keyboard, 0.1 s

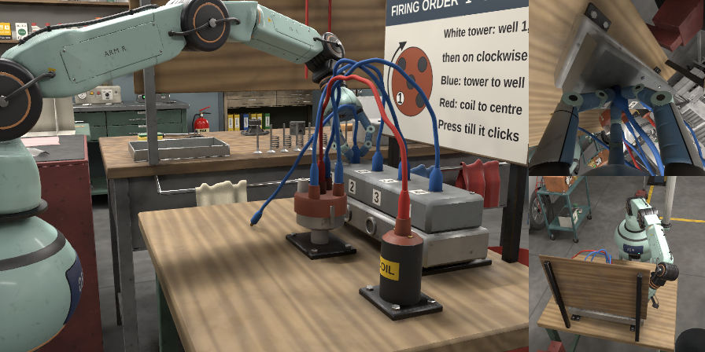R 190 181 1084, 21 84 -49, 36 -54 -76, 14, tips 0 -12 143, 15 7 144, -15 7 144. Base. Camera 326, 0 21 98, 100 1 0

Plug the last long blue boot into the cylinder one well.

> thumb 0 -3 0 index 3 1 0 middle -3 1 0
